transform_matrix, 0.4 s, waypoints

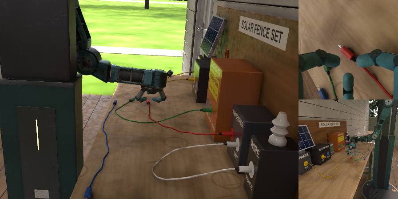R 264 -335 36, 61 9 -79, -78 -11 -62, 30, tips 0 -23 137, 21 12 136, -20 12 137. Base. Camera -1057 -337 469, 95 0 -32, 2 -100 5
matrix: 0.147 -0.779 0.610 0.264 -0.989 -0.114 0.093 -0.335 -0.003 -0.617 -0.787 0.036; gripper: 0.030; thumb: 0.000 -0.023 0.137; index: 0.021 0.012 0.136; middle: -0.020 0.012 0.137
base: 0.000 0.000 0.000

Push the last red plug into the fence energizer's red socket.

matrix: 0.153 -0.778 0.609 0.278 -0.988 -0.119 0.095 -0.333 -0.001 -0.617 -0.787 0.013; gripper: 0.023; thumb: 0.000 -0.018 0.137; index: 0.018 0.010 0.136; middle: -0.016 0.009 0.137
